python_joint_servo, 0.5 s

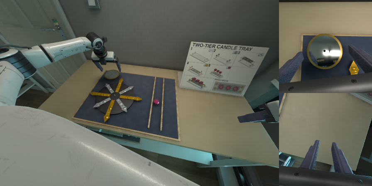R joints 87 68 -75 126 -101 93 34, 437 -291 177, 32 -4 -95, 36 -92 16, 35. L joints 78 61 -82 79 -110 70 43, 595 462 76, 34 13 -93, 36 -93 0, 128. Torso joints 304. Base. Head 23 50. Camera 141 30 508, 58 25 -77, 39 -92 0
right.servo_j([1.512, 1.186, -1.305, 2.200, -1.759, 1.615, 0.590])
right.gripper.move(0.035)
left.servo_j([1.362, 1.063, -1.431, 1.385, -1.913, 1.221, 0.743])
left.gripper.move(0.128)
torso.move(0.304)
base.move(0.000, 0.000, 0.000)
head.move(0.404, 0.881)

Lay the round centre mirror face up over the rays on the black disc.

right.servo_j([1.510, 1.186, -1.307, 2.200, -1.761, 1.613, 0.590])
left.servo_j([1.351, 1.049, -1.453, 1.342, -1.916, 1.177, 0.734])
left.gripper.move(0.127)
torso.move(0.305)
